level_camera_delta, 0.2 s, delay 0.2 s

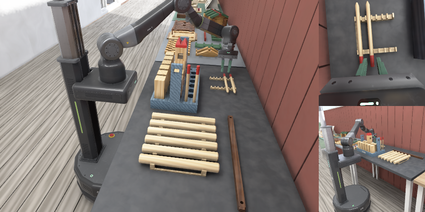R 413 583 1270, -5 94 -34, -99 0 14, 27. Base. Camera 1454, 1 56 83, 100 -1 0

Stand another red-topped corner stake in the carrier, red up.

R500533501500500500500 B500500500
